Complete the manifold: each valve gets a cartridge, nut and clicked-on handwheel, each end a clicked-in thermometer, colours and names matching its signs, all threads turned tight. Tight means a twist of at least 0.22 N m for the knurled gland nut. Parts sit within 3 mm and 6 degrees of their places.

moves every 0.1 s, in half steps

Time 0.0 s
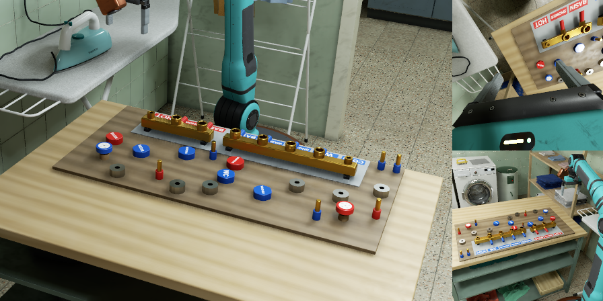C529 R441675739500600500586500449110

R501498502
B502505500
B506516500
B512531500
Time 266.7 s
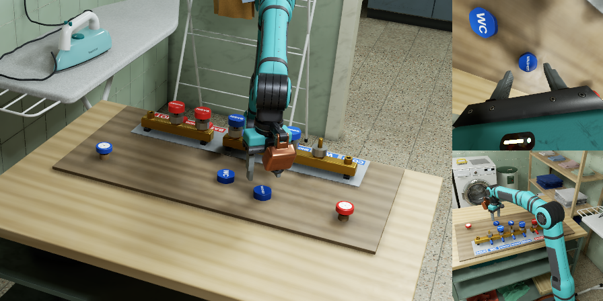C529 R537734643500600500595500531063

R499558502
R499558502
R499546502
R501532504
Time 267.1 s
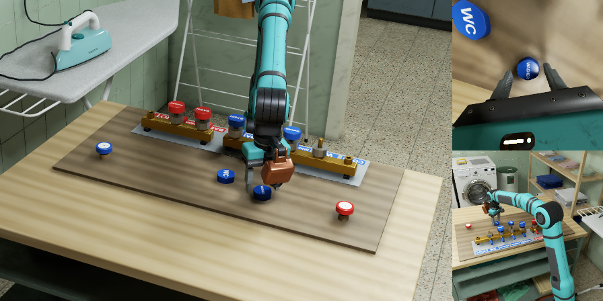C529 R537743643500600501595500531063

hold
hold
R499498502
R499498502498500499460
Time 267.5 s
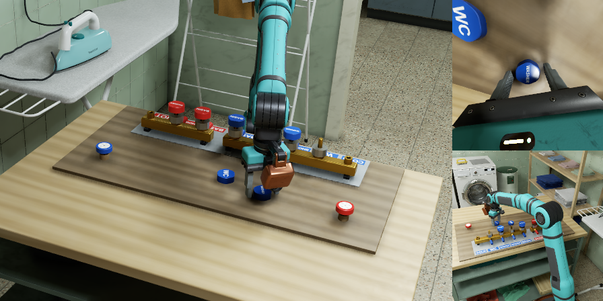C529 R537746643500600500595500531063

R499498502498500499460
R499498502500500500460
R499498502500500500490
R499498502500500500490
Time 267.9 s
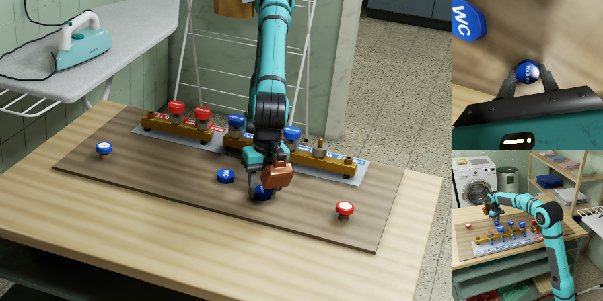C529 R537746643500600500595500531046

R499498502500500500490
hold
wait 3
R499470504498504499500
R500442506498512499500
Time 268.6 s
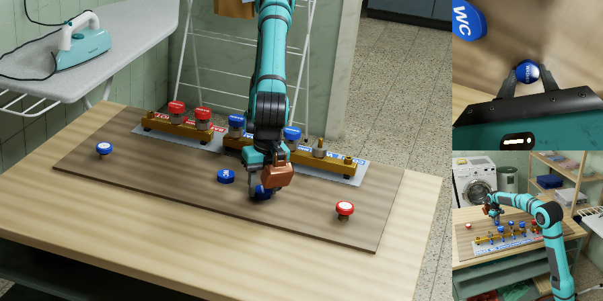C529 R537744643500600500596500530046

R501422523498536499500
R501422546500564500500
R502428577500590500500
R502434603500606500500
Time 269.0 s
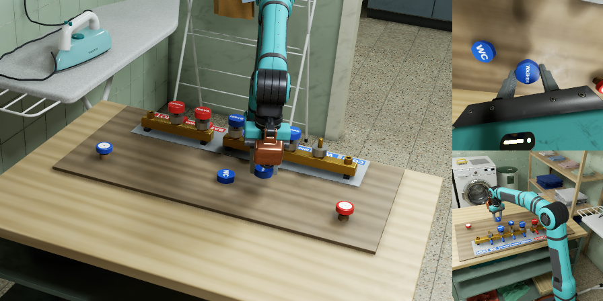C529 R537732651500600500600500492046

R503436618500616500500
R503438625502624500500
R503440624502626499500
R503444625503628501500
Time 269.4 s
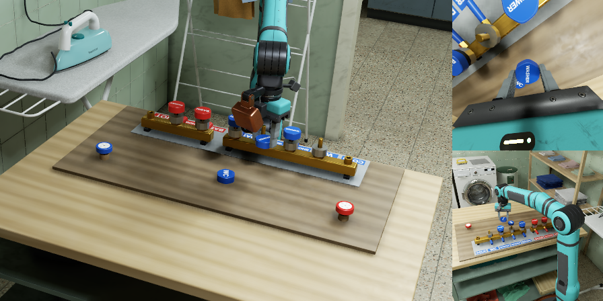C529 R538722672500600499569499428046

R503456622501624502500
R502472616502618501500
R502488596500606500500
R503496570500590500500
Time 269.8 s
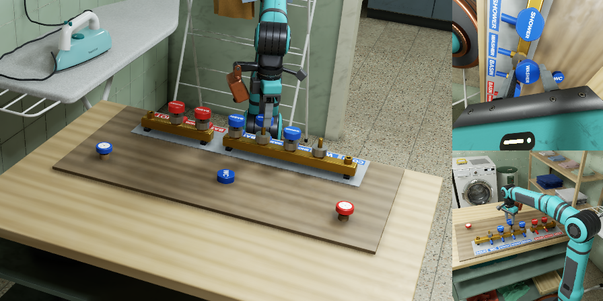C529 R539717690500600499508499400046

R502500541500560500500
hold
hold
hold
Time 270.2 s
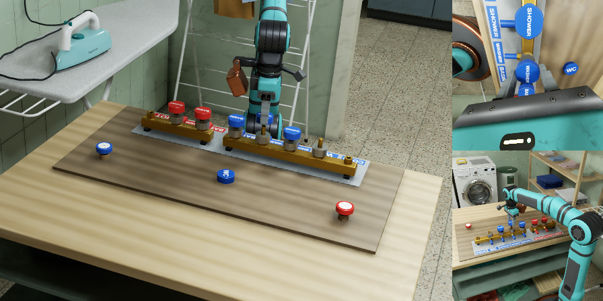C529 R539718694500600500489500401046

hold
R498506502
R498516502
R498522502
R498522502
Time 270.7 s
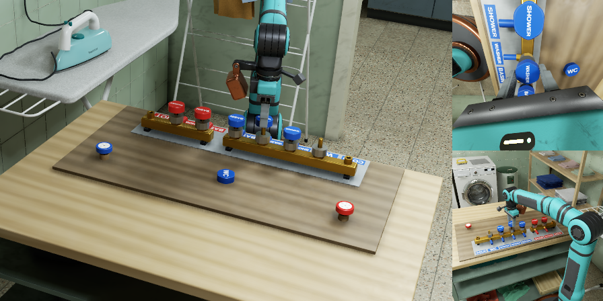C529 R539720694500600500489500401046

R500522504
R500524504
R500528502
R498530502
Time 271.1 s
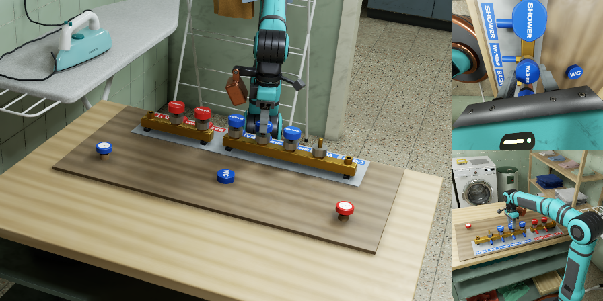C529 R539724694500600500489500401046

R498522502
R498526502
R498528502
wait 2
R498516502
R498506502
R498500502
R498494502
hold
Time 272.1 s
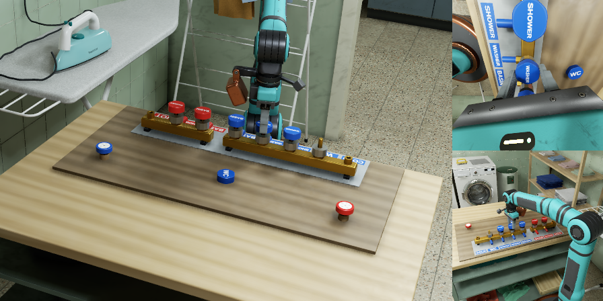C529 R539725694500600500489500401046

hold
hold
R498494502500500498517
hold
hold
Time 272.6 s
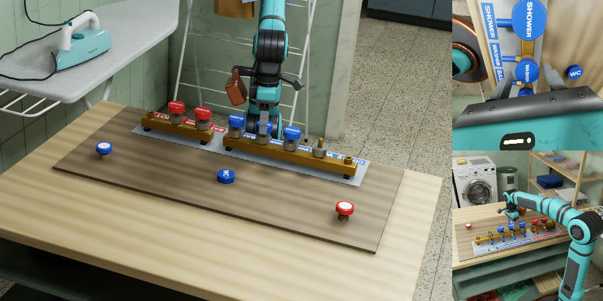C529 R539724694500600500489500401063

hold
R498482502500498500500
R498460500500494500500
R489448487500480500500
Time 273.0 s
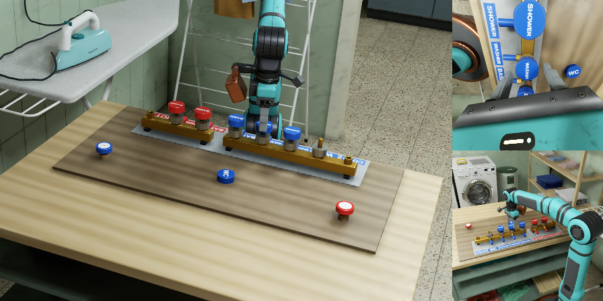C529 R538721693500600500491500400063

R473454466500458500500
R452476441500432500500
R436496418500412500500
R427520408500398500500
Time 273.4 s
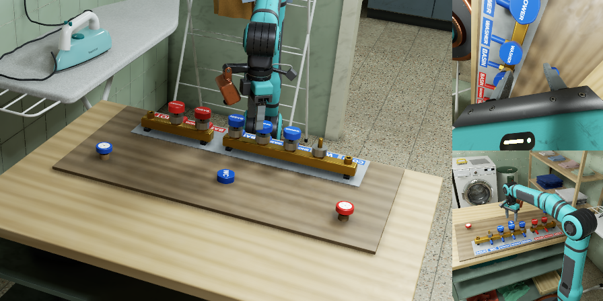C529 R530717683500600500531500405063

R426546406498390501500
R431564411497388501500
R436572418497392501500
R446564431500404500500
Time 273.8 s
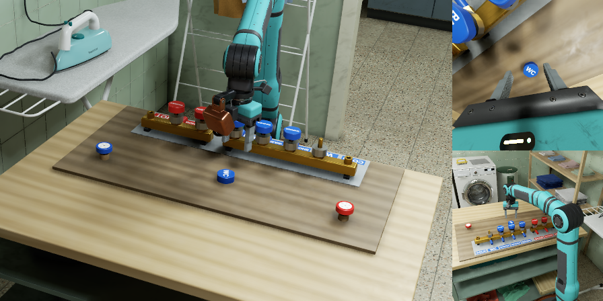C529 R519728667500600500582500443063

R457550447500420500500
R473530467498444501500
R485512487498470501500
hold
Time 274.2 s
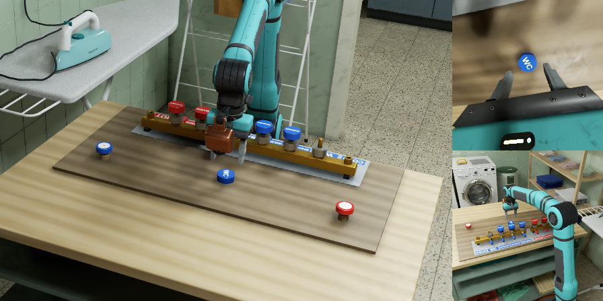C529 R514733662500600500596500471063

R498498501
hold
hold
R499520502
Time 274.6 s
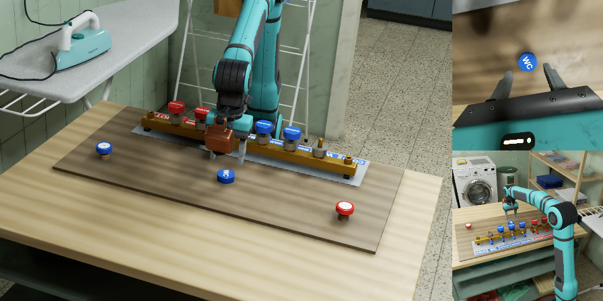C529 R514733661500600500596500471063

R499542502
R499558502
R501558502
R501546504
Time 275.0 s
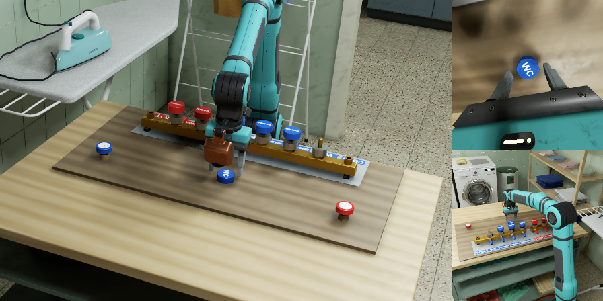C529 R514743661500600500596500471063

R501532502
hold
hold
hold
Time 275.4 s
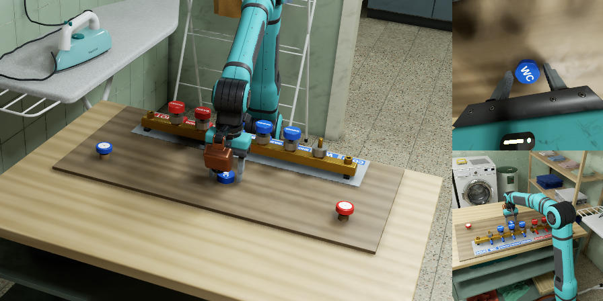C529 R514746661500600500596500471063

R499498502500500500460
R499498502500500500460
R499498502500500500460
R499498502500500500490
R499498502500500500490
R499498502500500500490
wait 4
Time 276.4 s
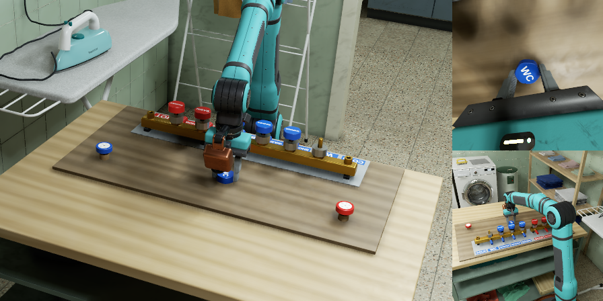C529 R514746661500600500596500471046

R501470502
R506442505498506501500
R522420510498522501500
R545418517500542500500
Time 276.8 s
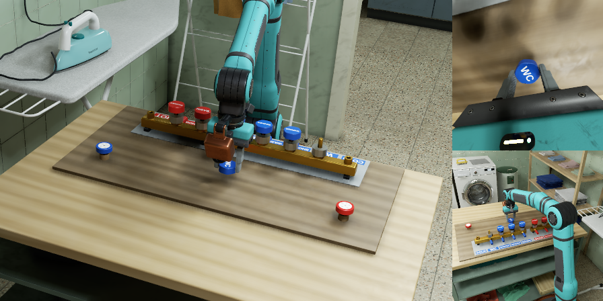C529 R515739662500600500594500467046

R574422523499564498500
R600428529499580498500
R613430536500596500500
R619430538500606500500
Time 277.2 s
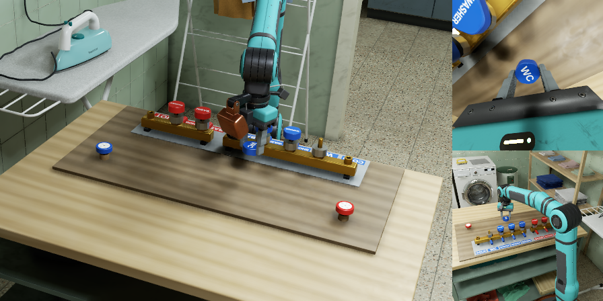C529 R532725667499600500566500425046

R618436536501612499500
R618440536500614497500
R622456538501614498500
R628474540501614498500
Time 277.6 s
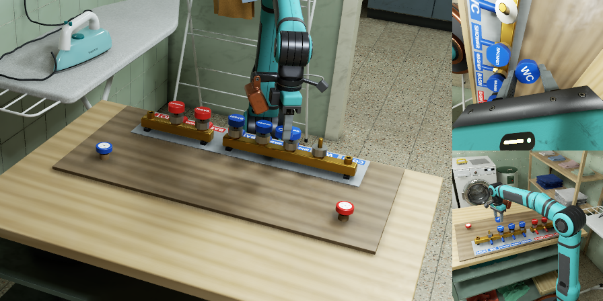C529 R553716673500600500505500400046

R628492540500606498500
R621500536500596498500
R598504530500580498500
R571510522502564499500
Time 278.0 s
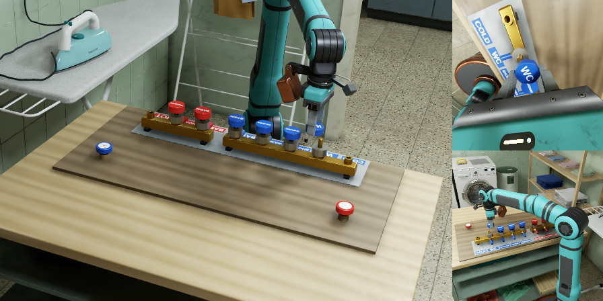C529 R571716678500600499457499410046

R540508514502542499500
hold
hold
R500498503
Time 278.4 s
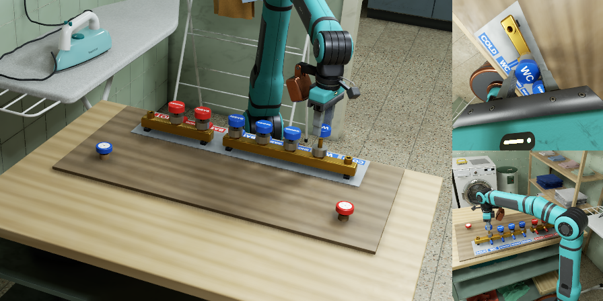C529 R576718679500600500441500419046

R500498503
hold
R500502503
R498512504
R498520504
R498522504
